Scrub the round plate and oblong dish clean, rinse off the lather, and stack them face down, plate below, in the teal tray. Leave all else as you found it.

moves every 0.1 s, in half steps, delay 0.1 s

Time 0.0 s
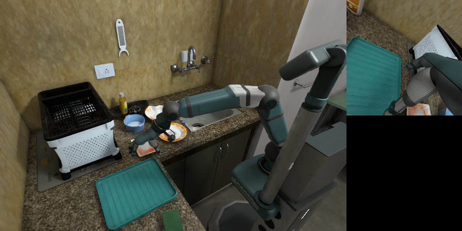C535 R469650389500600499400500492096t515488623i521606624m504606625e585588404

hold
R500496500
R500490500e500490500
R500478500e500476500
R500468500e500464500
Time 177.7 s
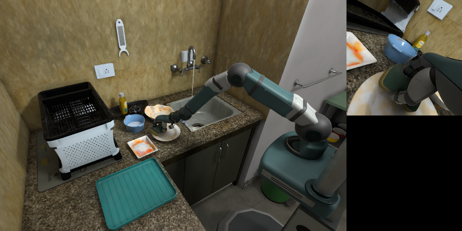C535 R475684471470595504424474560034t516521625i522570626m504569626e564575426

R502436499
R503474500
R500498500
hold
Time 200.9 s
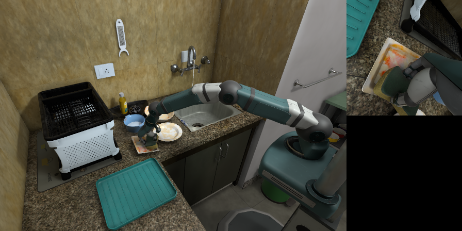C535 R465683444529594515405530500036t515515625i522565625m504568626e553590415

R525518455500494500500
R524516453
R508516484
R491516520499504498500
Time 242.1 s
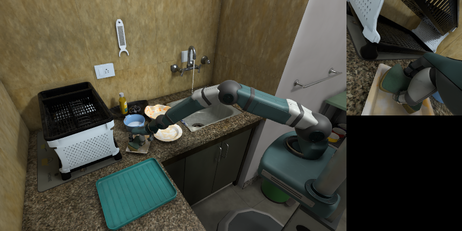C535 R446684440476597496412480542032t514523624i522570626m504570626e553587412

R495510527502504499500
R492512552499506498500
R494512551500506500500
R501512514500502500500
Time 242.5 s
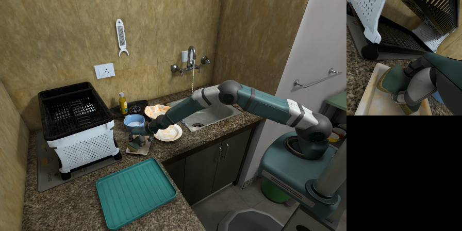C535 R445684442476597496412480543034t517521625i522570626m504569626e553588413

R505504478500496500500
R505462473
R504422489
R503432498
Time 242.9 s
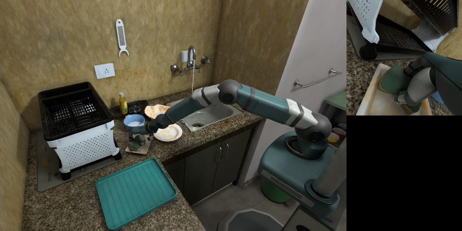C535 R446682441476597496412480542035t515520625i522570626m504569626e554586413

R503474500
hold
hold
hold
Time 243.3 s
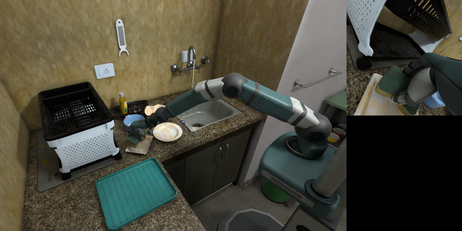C535 R446673441476597496412480542036t515519625i522570626m504569626e556580412

hold
R504500518518482484500
R507500535534464468500
R511502543539456462500
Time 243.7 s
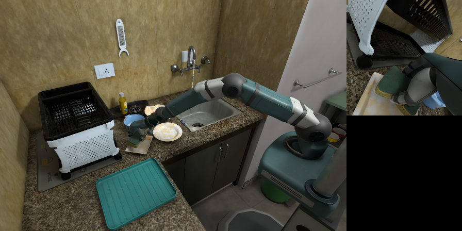C535 R446673442480598500409482537036t515519625i522570626m504569626e556580413

R512506541534456463500
R511524530525466473500
R506544518515478483500
R503556510507490492500
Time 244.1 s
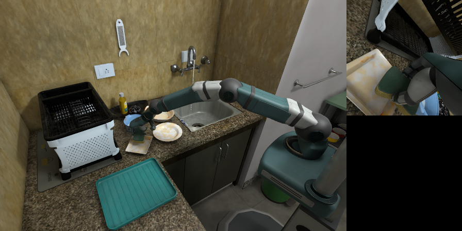C535 R449675451502598521400501506036t515519625i522570626m504569626e554587415

R497552505
R478532505
R465518504500500500500
R490512500
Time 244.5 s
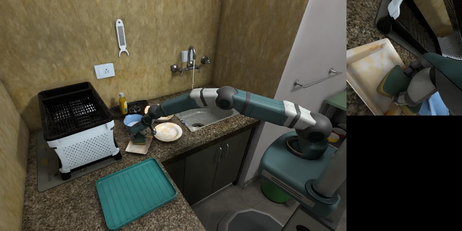C535 R448684452504597524400504501036t514518625i522569626m504569626e552598416

R529510495
R552506492
R551508490500502500500
R513508497
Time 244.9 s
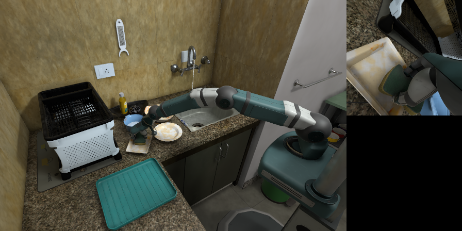C535 R451684452504597524400504501035t513519625i521569626m504569626e553593416

R472508504
R451508508500500500500
R452506507500500500500
R490506500
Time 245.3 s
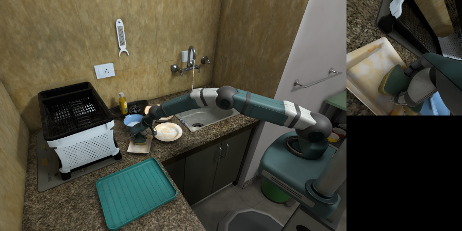C535 R448685453504597524400504501035t514518625i522569626m504568626e552598416

R529506495
R551506490
R549506492
R513506497
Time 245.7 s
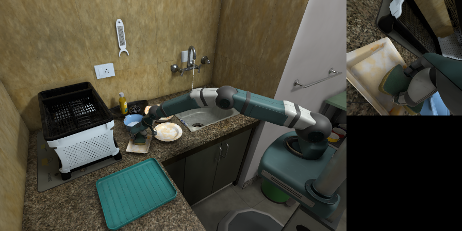C535 R451684452504597524400503501035t513519625i522569626m504569626e553593416

R472508504
R451508508
R452506507
R490506500
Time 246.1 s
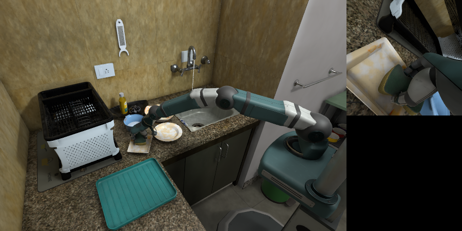C535 R448685453504597524400504501035t514518625i522569626m504568626e552598416

R529506495
R551506490
R549506492500502500500
R513506497
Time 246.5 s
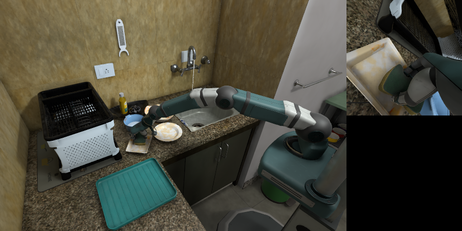C535 R451685452504597524400503501035t514519625i521569626m504569626e553593416

R472506504
R451508508499500498500
R452508507
R490506500
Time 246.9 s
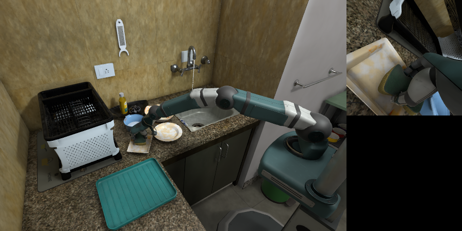C535 R448685453504597524400504501035t514518625i522569626m504569626e552598416

R529506495
R552506492
R549506492500502500500
R513506497
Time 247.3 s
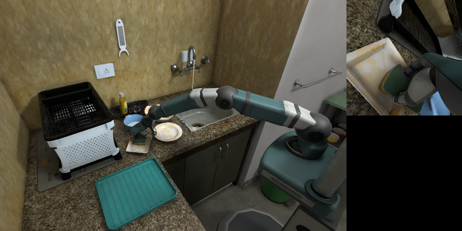C535 R451685452504597524400504501035t514519625i521569626m504569626e553593416

R477506503
R472508504
hold
hold
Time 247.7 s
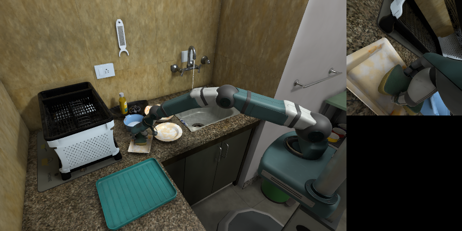C535 R450685452504597524400504501035t514518625i522568626m504568626e552595416

hold
R475510504500500500500
R462510507
R490512500
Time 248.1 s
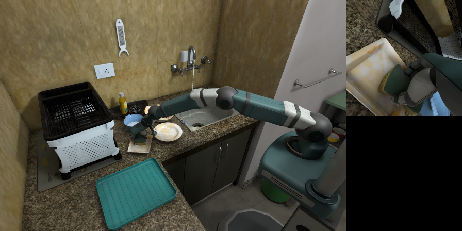C535 R448685452504597524400504501035t513518625i522568626m504568626e552598416

R529510495
R552510492500502500500
R552512492
R516512498
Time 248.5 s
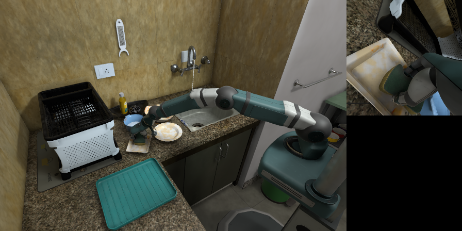C535 R451685452503597524400503501035t513519625i521570626m504569626e553594416

R475512504
R451512508499500498500
R452510507
R488510501
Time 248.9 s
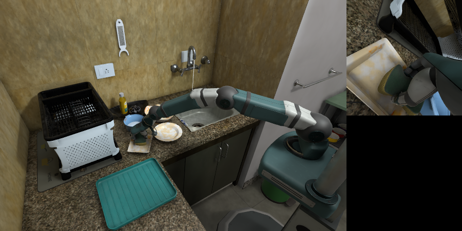C535 R448685452504597524400504501034t514518625i521566626m504568626e552598416

R529510495
R552510492
R552512492499502498500
R516512498
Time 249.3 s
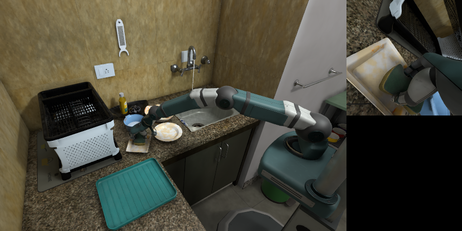C535 R451685452503597524400503501035t514519625i521570626m504569626e553593416

R475512504499500498500
R452512510
R453510509
R488510501
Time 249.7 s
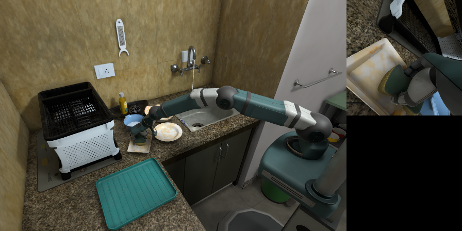C535 R448685452504597524400503501034t514518625i521567626m504568626e552598416

R529510495
R552510492
R552512492
R516512498
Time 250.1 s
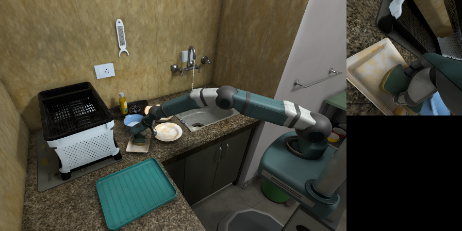C535 R451685452503597524400503501035t514519625i521570626m504569626e553593416

R475512504
R452510510
R452510510
R488510501
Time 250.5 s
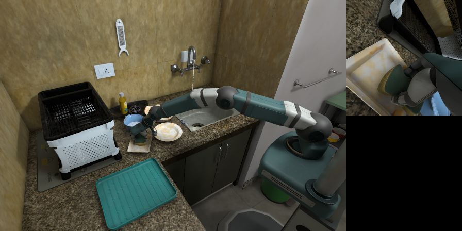C535 R448685452504597524400503501034t514518625i521567626m504568626e552598416

R529510495
R552510492
R552512492
R516512498
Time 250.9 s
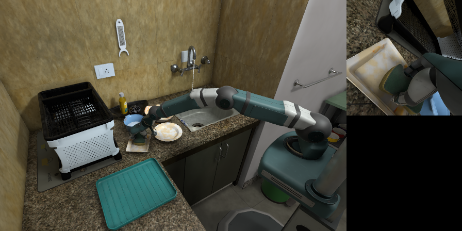C535 R451685452503597524400503501035t514519625i521570626m504569626e553593416

R475512504
R452510510
R453510509
R488510501
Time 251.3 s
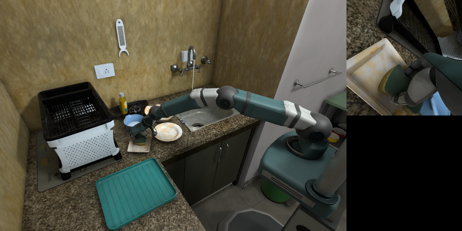C535 R448685452504597524400503501034t514518625i521567626m504568626e552598416

R529510495
R552510492
R552512492
R516512498
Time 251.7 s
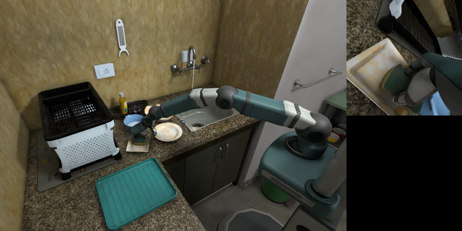C535 R451685452503597524400503501035t514519625i521570626m504569626e553593416

R475512504
R452510510
R452510510
R490510503
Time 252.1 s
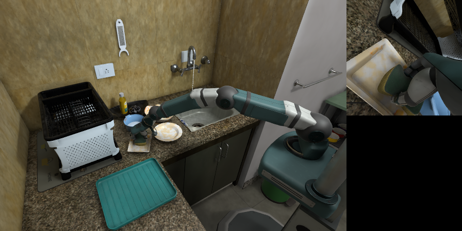C535 R448685452504597524400503501034t514518625i521567626m504568626e552598416

R529510495
R552510492
R552512492
R516512498
